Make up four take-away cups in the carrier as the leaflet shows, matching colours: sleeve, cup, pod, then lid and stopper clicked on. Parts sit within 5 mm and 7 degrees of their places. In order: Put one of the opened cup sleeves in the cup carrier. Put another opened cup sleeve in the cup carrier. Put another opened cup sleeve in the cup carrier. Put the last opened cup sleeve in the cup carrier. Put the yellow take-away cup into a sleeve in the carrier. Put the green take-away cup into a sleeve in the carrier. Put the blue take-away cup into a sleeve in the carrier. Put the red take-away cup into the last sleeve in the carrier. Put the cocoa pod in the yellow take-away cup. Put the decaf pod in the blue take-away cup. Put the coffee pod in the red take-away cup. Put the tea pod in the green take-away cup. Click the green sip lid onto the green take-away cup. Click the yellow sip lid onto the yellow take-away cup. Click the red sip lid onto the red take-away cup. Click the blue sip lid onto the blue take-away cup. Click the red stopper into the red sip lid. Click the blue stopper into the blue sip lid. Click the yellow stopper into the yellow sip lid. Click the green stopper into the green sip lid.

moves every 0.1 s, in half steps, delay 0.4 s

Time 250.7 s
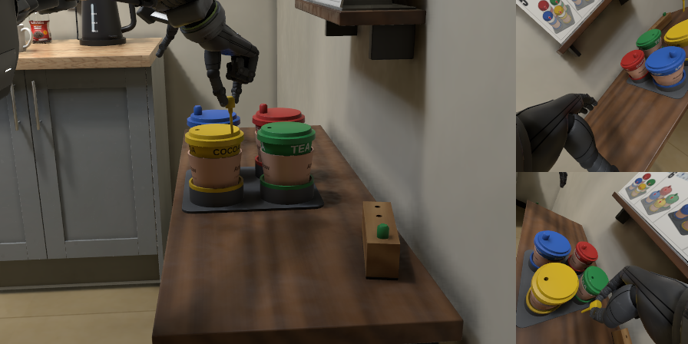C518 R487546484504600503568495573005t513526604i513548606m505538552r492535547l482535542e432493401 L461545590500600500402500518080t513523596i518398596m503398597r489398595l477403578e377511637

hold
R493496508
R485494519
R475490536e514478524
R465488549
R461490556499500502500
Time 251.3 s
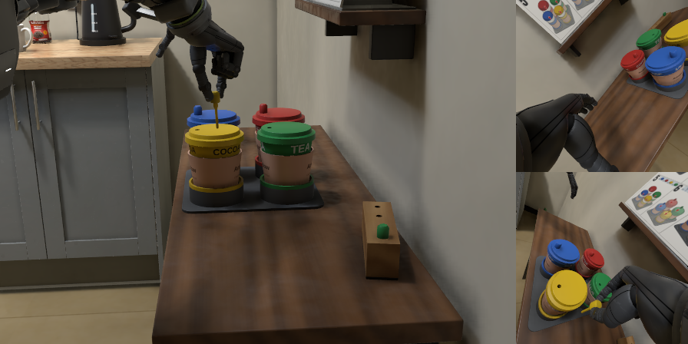C518 R483545487504600504565495576005t513526604i513548606m505538552r492535547l482535542e432493401 L461545590500600500402500518080t513523596i518398596m503398597r489398595l477403578e377511637

R459498557
R466512548
R473524535
R485528519
R492528507
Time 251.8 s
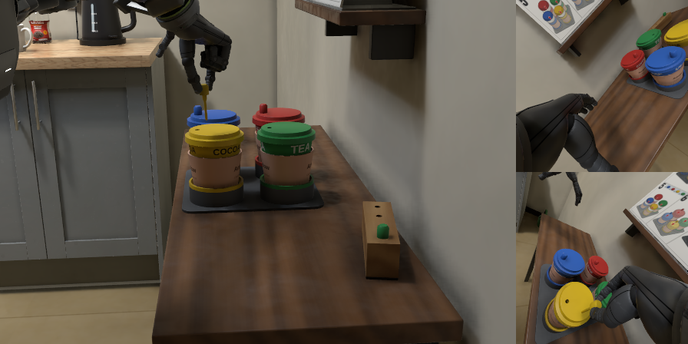C518 R477544495503600503565496576005t513526604i513548606m505538552r492535547l482535542e434489406 L461545590500600500402500518080t513523596i518398596m503398597r489398595l477403578e377511637

R496524500
R497520498
R498512499498500499500
hold
hold
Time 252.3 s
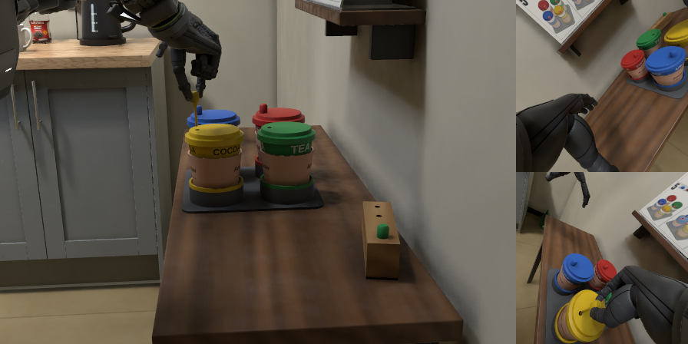C518 R473548502503600503565496576005t513526604i513548606m505538552r492535547l482535542e439488411 L461545590500600500402500518080t513523596i518398596m503398597r489398595l477403578e377511637

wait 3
R497498496
hold
hold
R499500497
hold
hold
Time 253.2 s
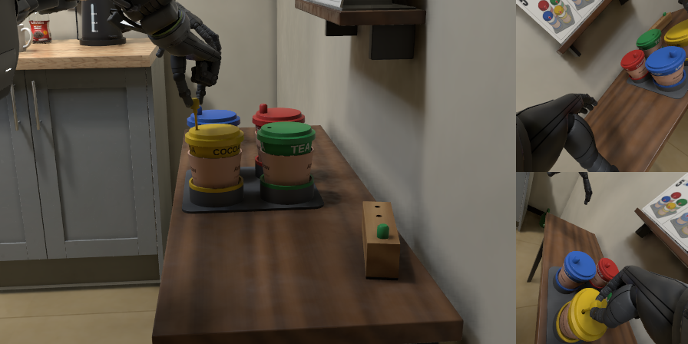C518 R473551502503600502565496576005t513526604i513548606m505538552r492535547l482535542e440489411 L461545590500600500402500518080t513523596i518398596m503398597r489398595l477403578e377511637

hold
R497518498t503516494i503485494m500500501l500500501e503504502
R497534498t504526489i505476488m500499501e509512505
R498548499t505531485i506470483e512520507
R498546499i505469482
R498538499m500500499r500501500
R497528498l500500499
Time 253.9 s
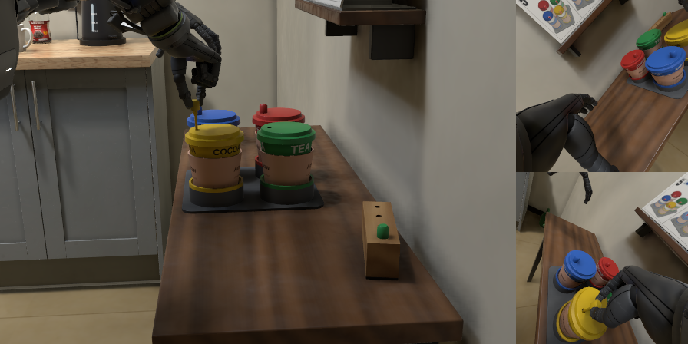C518 R473552501503600502565496576004t513526604i514548606m505538553r492535547l482535543e440490411 L461545590500600500402500518080t513523596i518398596m503398597r489398595l477403578e377511637

R497520498
R497520498
R499520497
hold
R502510497t503529486i506468481r499500499
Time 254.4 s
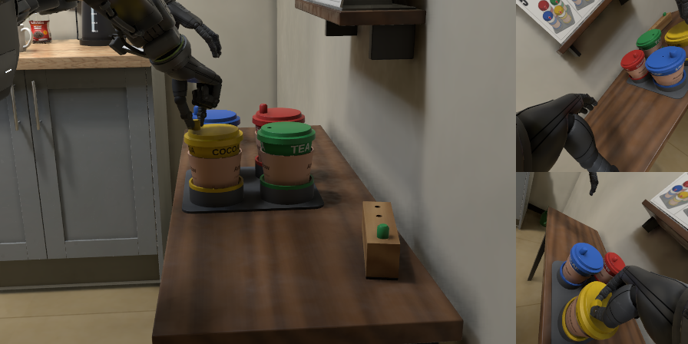C518 R473560501503600502565496576003t513527604i514548606m505537553r492536547l481535543e442494412 L461545590500600500402500518080t513523596i518398596m503398597r489398595l477403578e377512637

R499502497
R499498497
R499496497
R497496496
hold
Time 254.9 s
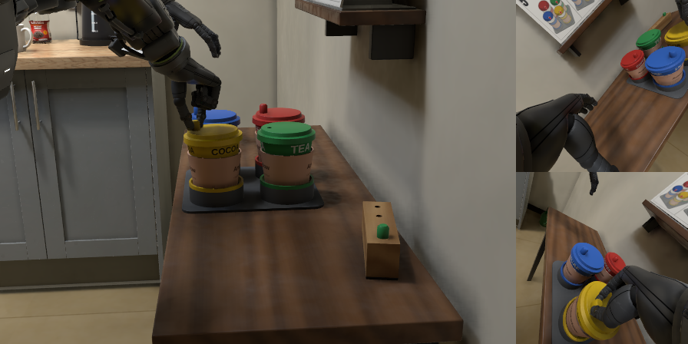C518 R473560502504600503565496576003t513528604i514548606m505537553r491536547l481535542e442494412 L461545590500600500402500518080t513523596i518398596m503398597r489398595l477403578e377512637

hold
hold
R498498499
hold
R498496499t504525490i505473486
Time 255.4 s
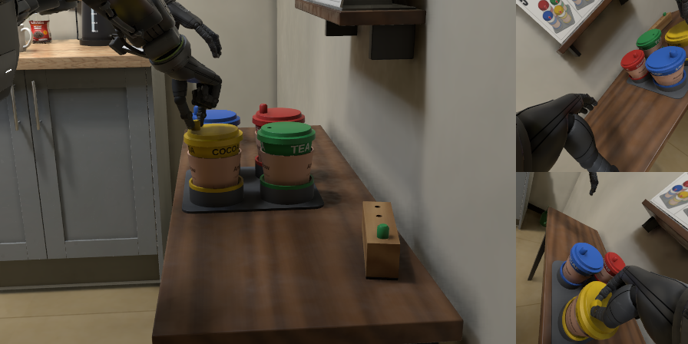C518 R473560501503600502565496576003t513527604i514548606m505537553r491536547l481535542e442494412 L461545590500600500402500518080t513523596i518398596m503398597r489398595l477403578e377512637

R498494499t503521492i504476489
R498492499t503518493i504479490
R498488499t502517494i503481492
R498488499t502515495i503483493
Ri503484494
Rt502514496i501485494
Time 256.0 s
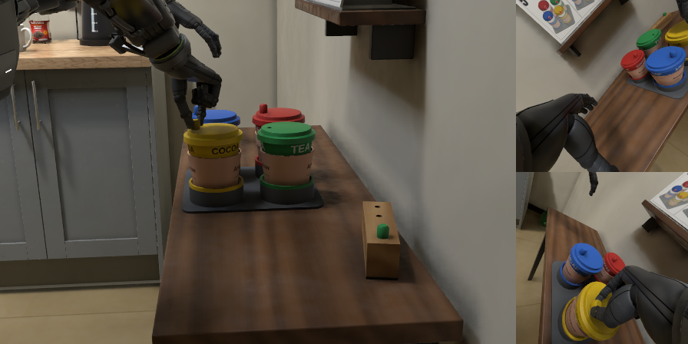C518 R473559501503600502565496576004t513527604i513548606m505537553r491536547l481535542e442494412 L461545590500600500402500518080t513523596i518398596m503398597r489398595l477403578e377512637

Rt502513496
hold
Ri502486495
Rt502513496
hold
